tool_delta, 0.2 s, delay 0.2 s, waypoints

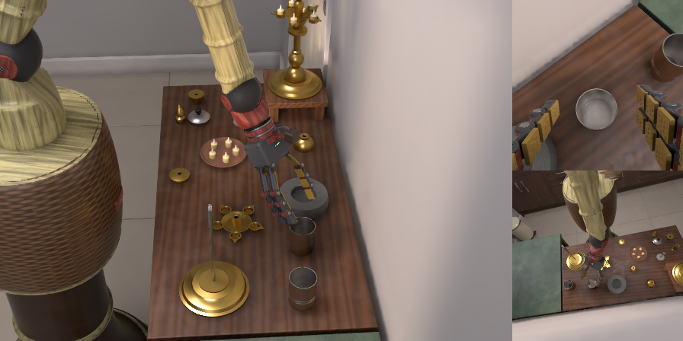R 97 1068 1096, 44 84 -32, -57 -1 -82, 86. Camera 1980, 0 66 75, 100 -1 0

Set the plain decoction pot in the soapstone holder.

R497502508501500500500
